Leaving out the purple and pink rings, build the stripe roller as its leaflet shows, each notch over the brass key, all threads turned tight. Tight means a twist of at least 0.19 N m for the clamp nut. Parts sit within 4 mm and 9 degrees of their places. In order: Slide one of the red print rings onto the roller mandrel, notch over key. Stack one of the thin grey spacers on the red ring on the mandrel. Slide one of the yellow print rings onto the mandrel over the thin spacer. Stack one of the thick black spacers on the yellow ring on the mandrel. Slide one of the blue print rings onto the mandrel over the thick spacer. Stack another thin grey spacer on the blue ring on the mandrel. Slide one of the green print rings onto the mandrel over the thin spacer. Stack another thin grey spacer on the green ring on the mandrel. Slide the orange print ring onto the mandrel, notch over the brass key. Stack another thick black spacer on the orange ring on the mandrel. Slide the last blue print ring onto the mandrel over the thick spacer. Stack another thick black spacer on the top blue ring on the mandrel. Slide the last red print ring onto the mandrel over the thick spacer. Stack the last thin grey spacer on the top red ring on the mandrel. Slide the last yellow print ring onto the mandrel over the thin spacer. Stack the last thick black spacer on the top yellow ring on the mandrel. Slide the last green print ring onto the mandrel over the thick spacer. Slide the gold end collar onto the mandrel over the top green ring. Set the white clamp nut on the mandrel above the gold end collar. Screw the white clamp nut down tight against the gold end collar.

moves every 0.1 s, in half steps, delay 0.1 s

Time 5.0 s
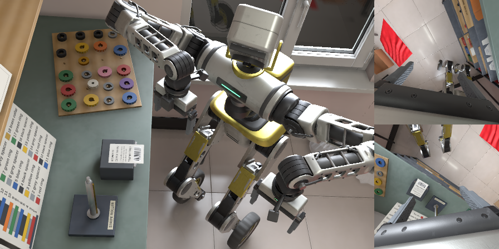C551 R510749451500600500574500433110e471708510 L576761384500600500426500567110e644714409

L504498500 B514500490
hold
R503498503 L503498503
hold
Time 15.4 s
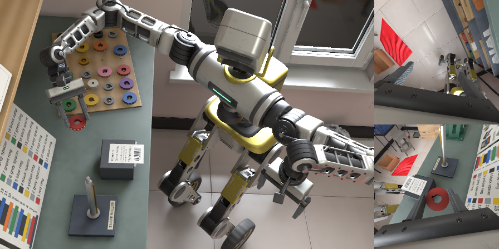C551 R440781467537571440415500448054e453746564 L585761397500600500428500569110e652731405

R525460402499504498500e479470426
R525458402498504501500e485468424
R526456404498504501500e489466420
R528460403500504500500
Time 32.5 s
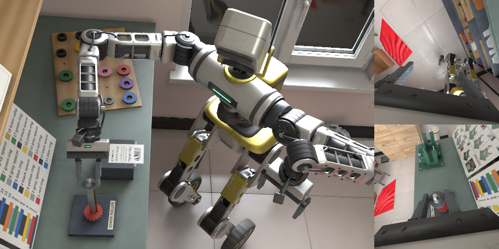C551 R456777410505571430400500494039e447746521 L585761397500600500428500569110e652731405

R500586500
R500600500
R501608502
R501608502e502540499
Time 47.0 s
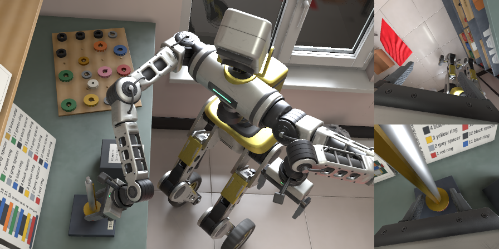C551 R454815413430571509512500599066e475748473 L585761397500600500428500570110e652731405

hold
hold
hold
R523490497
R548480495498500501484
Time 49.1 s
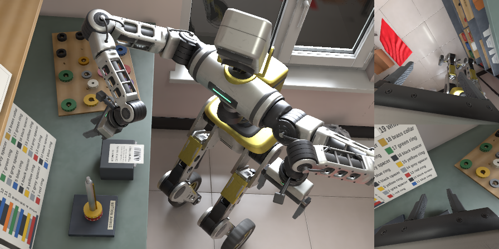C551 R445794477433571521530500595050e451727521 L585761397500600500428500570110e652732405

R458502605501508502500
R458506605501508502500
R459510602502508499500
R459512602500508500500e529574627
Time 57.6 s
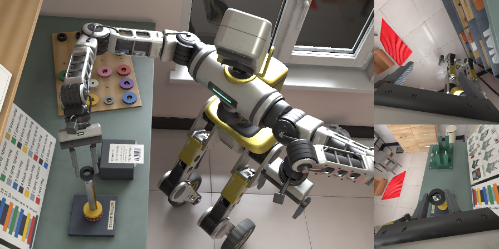C551 R456766412521571433404500471038e448740519 L585761397500600500428500569110e652731405

hold
hold
hold
R499516503
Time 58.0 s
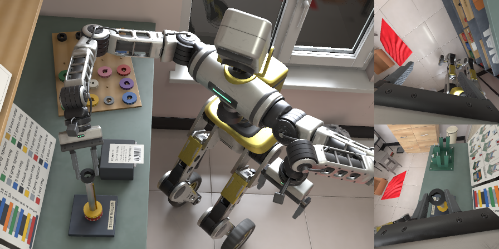C551 R456766411521571432405499470038e448740519 L585761397500600500428500569110e652731405

R499532503501500497500
R499538503
R501532502
R501526502
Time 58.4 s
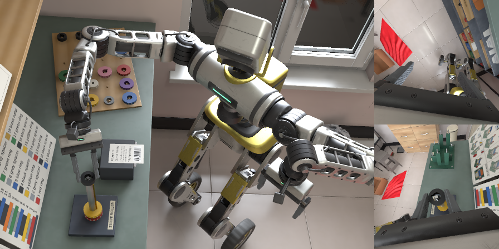C551 R456772412522571433405501470038e448743520 L585761397500600500428500569110e652731405

R500524500
R500522500
R500516500
R500510500
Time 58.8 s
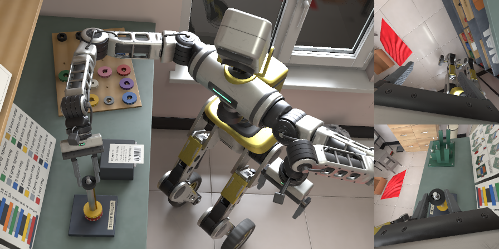C551 R456777412522571433405501470038e447745520 L585761397500600500428500569110e652731405

hold
hold
hold
R500522500
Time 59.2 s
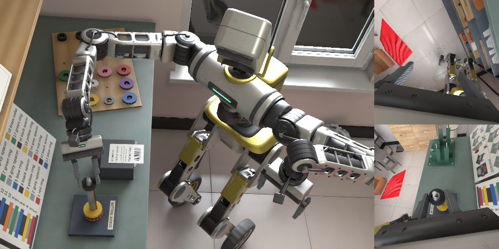C551 R456778412522571433405501470038e447745520 L585761397500600500428500569110e652731405

R500548500
R500576500
R501590502
R501598502
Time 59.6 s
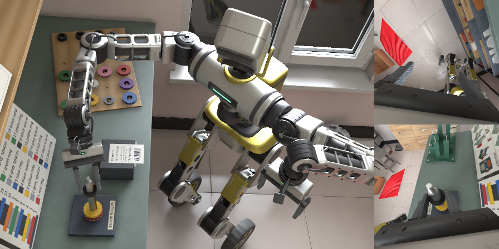C551 R456789412522571433405501470038e447749521 L585761397500600500428500569110e652731405

R500596500
R501582502e502530495
R501564502
R501542502
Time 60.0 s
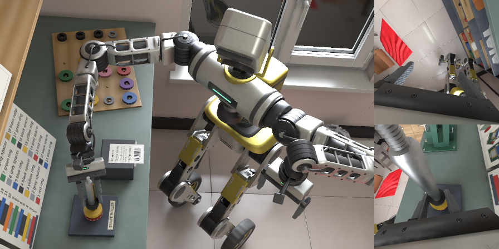C551 R456808412522570432405501470039e447758520 L585761397500600500428500569110e652731405

R501528502502500499511
R501512502
hold
hold
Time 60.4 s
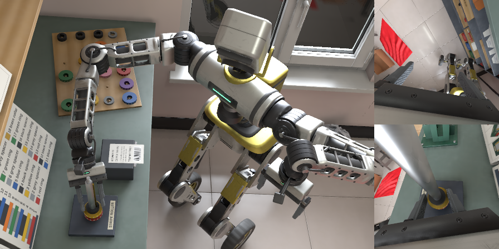C551 R456813412522571433405501470050e447761520 L585761397500600500428500570110e652731405

hold
hold
R493490520499500503500
R485478546499500503516
R476468571499506503500
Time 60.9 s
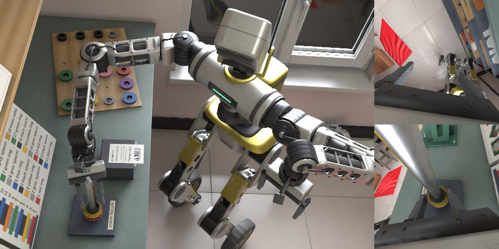C551 R455811415521571432405500470050e447760521 L585761397500600500428500569110e652731405

R474462585500512500500
R474462585500522500500
R478466579500532500500
R481470567499538498500
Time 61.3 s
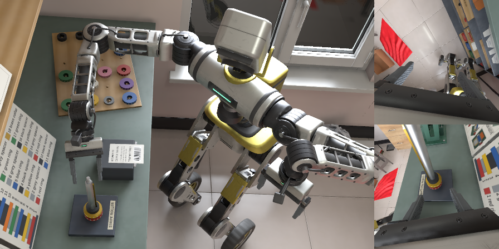C551 R450804432512571430402499482066e446755539 L585761397500600500428500569110e652731405

R482472560499538498500
R482476555502538499500
R484476555502538499500
R484476553500540500500
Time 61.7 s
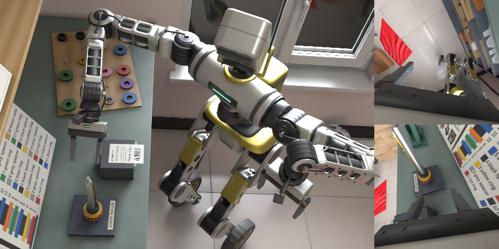C551 R446798445492571430401499510066e449752554 L585761397500600500428500569110e652731405

R484478553500540500500
R484482553499538498500
R484486553499538498500
R482490555500538500500
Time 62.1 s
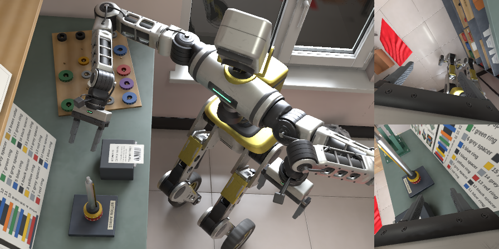C551 R442793458470570435409500541066e454752565 L585761397500600500428500569110e652731405

R484494555500538500500
R484498555500540500500
R484500555502540499500
R484504555502538499500
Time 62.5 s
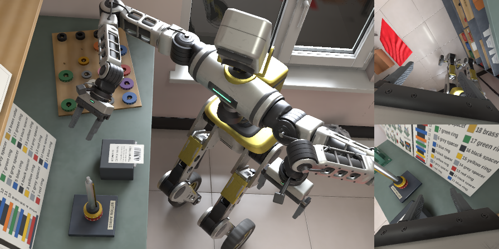C551 R439792468455570445422500563066e456752570 L585761397500600500428500569110e652731405

R484506555500538500500
R484508555500538500500
R484510555500538500500
R484512555500538500500
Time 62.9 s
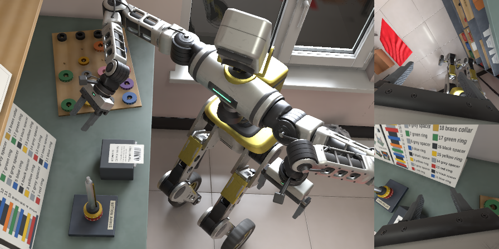C551 R436793480442570459443500582066e459752574 L585761397500600500428500569110e652731405

R484514555500538500500
R485518556500540500500
R485520556500540500500
R485520556502538499500
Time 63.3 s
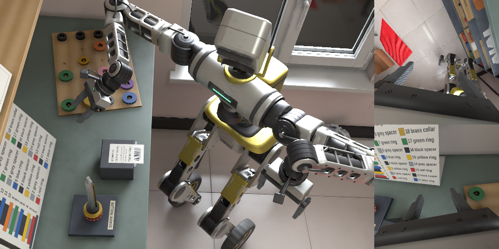C551 R432797493432570480472500596066e460753576 L585761397500600500428500569110e652731405

R486522554502538499500
R486522554500538500500
R487524556500538500500
R485524556500538500500
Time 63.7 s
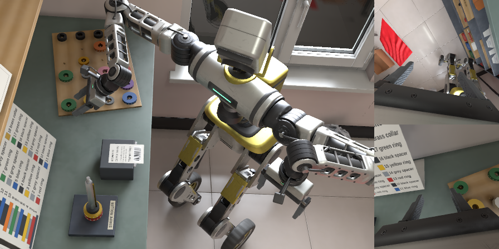C551 R429802505429570500500500600066e461754577 L585761397500600500428500569110e652731405

R485524556500538500500
R487524556500540500500
R487524556500540500500
R486524554500538500500
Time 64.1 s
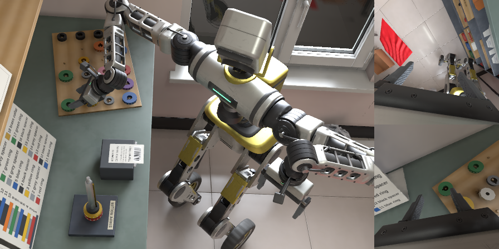C551 R426807517432570520528501596066e461754577 L585761397500600500428500569110e652731405

R487524556500538500500
R489524555500538500500
R488524553500536500500
R489520546501532497500
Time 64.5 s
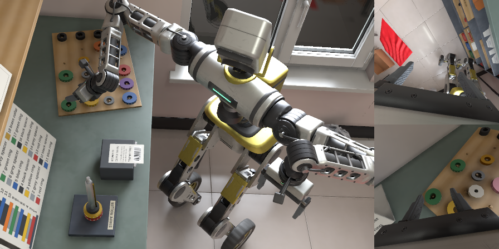C551 R423812529440570538554501584066e462755578 L585761397500600500428500569110e652731405

R492516538499526498500
R495512524500516500500
R497508514500510500500
R498502505
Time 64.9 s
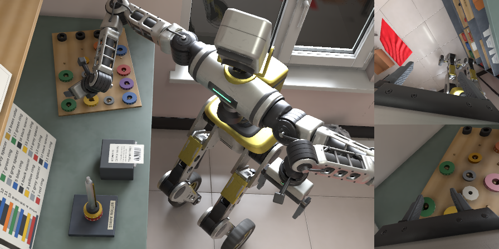C551 R422815534446571545564500577066e462755578 L585761397500600500428500570110e652731405

R499500503500502500500
hold
hold
hold
B499500492
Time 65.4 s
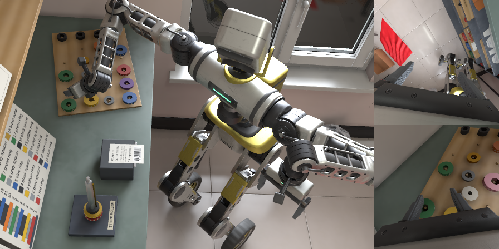C551 R422815535447571546566500575066e462755578 L585761397500600500428500569110e652731405

B499500479
R501500502 B500500464
L498500501 B501500451
L497500499 B500500440
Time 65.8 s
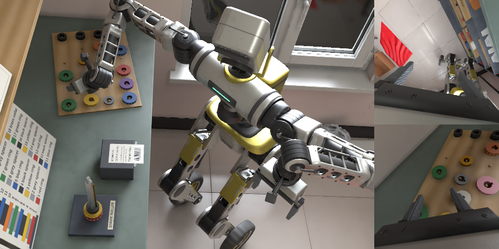C551 R424815543449571549570500572066e467755584 L579761396500600500432500573110e646731400

R501500502 B500500432
B500500428
L498500501 B500500426
R500500500 B500500428
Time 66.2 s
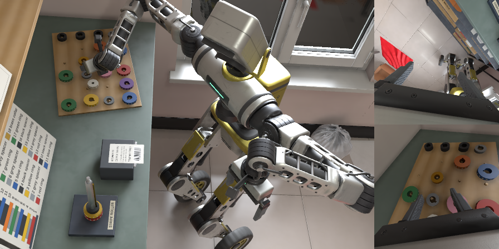C551 R435815571460571558582500557066e484755602 L558761396500600500448500585110e625731387

B500500434
B500500442
R499500498 B500500453
L502500499 B500500466
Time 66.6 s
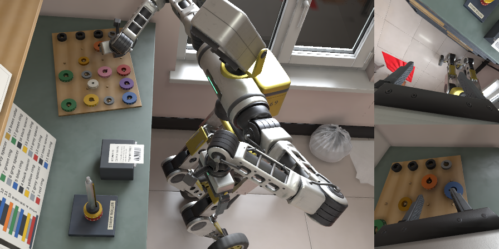C551 R453815598473571565593500538066e510755619 L535761401500600500467500594110e597731378

B500500481
R499500498
R497500497 L502500499
hold
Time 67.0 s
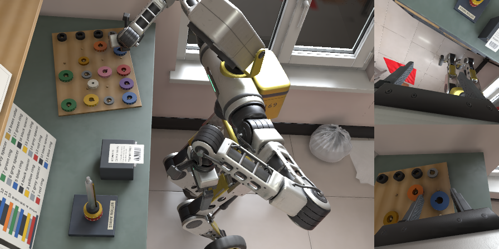C551 R458815603476571566594500533066e513755621 L530761403500600500472500596110e593731377

R500500500
hold
hold
hold
R503516503
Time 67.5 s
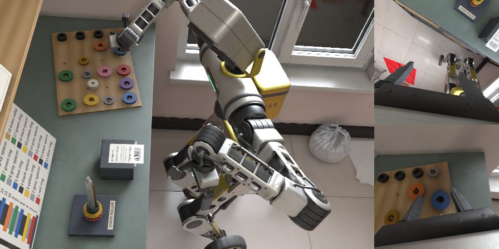C551 R457815603476571567594500533066e513755621 L531761403500600500472500596110e593731377

R507530506
R506538504
R503538501
R500530500
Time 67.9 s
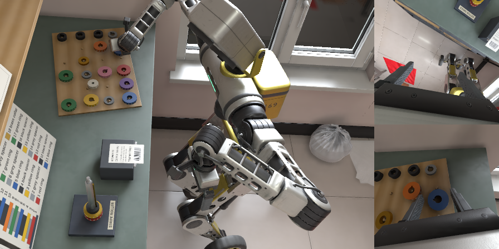C551 R458821604476571567594500533066e513756621 L531761403500600500472500596110e593731377

R500518500
hold
hold
R500500500500502500460
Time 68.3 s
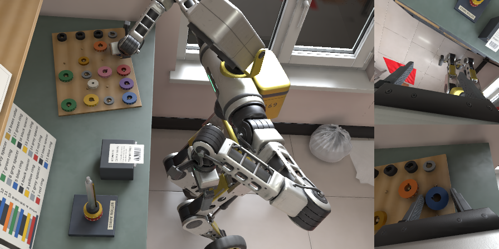C551 R458825604476571567594500533066e511757620 L531761403500600500472500596110e593731377

R500500500500502500460
R500500500500500500460
R500500500500500500490
R500500500500500500490
R500500500500500500490
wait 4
R499476498500498500500
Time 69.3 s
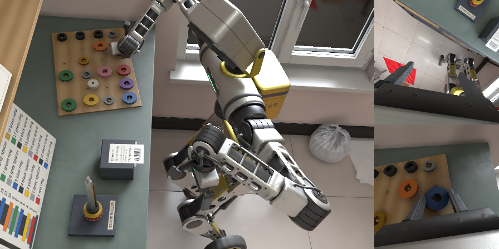C551 R458825604477571567595500533055e511757620 L531761403500600500472500596110e593731377

R498448490500496500500
R490432463500486500500
R485430435500474500500
R480440413500466500500
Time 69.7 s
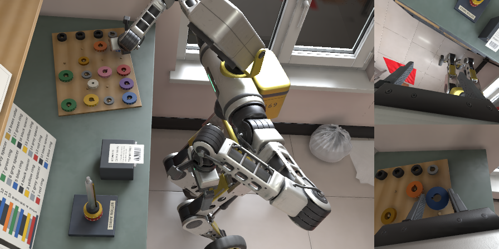C551 R458816601474571565593500537055e512755621 L531761403500600500472500596110e593731377

R479452405502462499500
R478460403502460499500
R477462401500460500500
R477462401498462501500e446494465
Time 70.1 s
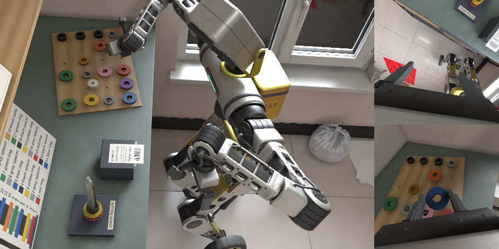C551 R453805581457571556579500561055e504756616 L531761403500600500472500596110e593731377

R477462401500462500500e446490465
R478462403500460500500e450492459
R478462403500460500500e451490458
R480464402500460500500
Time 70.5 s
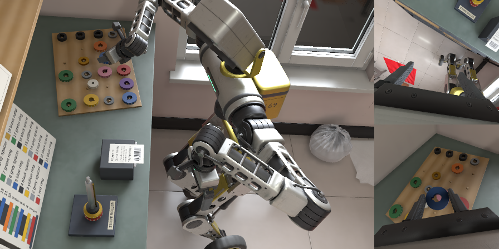C551 R449796560443571542559500581055e493755608 L531761403500600500472500596110e593731377

R481464401500460500500
R484464402498460501500
R485466404498462501500
R487468403500460500500
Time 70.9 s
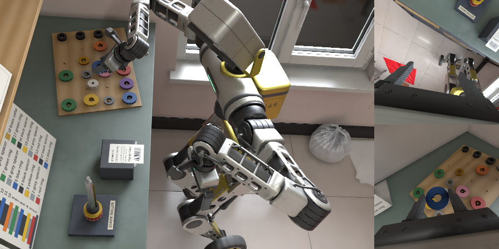C551 R444788537432571521529500596055e481752596 L531761403500600500472500596110e593731377

R489470404500460500500e472478455
R491470408500460500500
R494472409500460500500
R497472408498462501500
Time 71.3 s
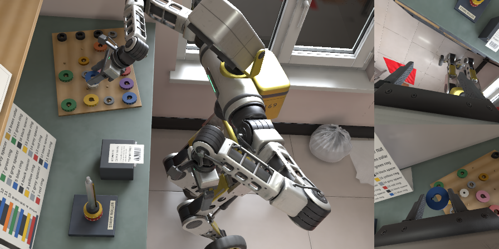C551 R442782519429571503504499600055e477749589 L531761403500600500472500596110e593731377

R500474409498462501500
R501476410500460500500
R501478412500460500500
R505478411498460501500
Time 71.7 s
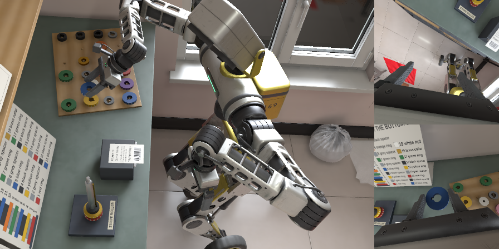C551 R442776497432571481472499596055e472746578 L531761403500600500472500596110e593731377

R508478412498460501500e489488464
R509482414500460500500
R511484415500460500500
R514484416500460500500
